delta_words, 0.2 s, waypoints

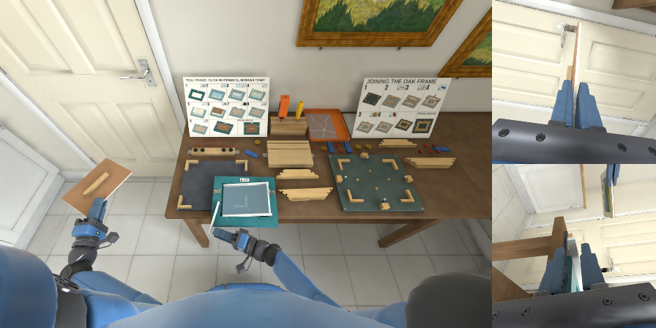R -110 823 252, -93 4 37, -5 -100 -2, 22. L -502 677 311, -9 1 100, 1 100 -1, 10. Base. Head 0 55. Camera 856, 0 82 57, 100 0 0

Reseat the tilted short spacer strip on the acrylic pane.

R right 2 up 10 tipnear 1 ccw 1 tipright 9 L up 1 tipaway 1 close 10 B500501500 E499500
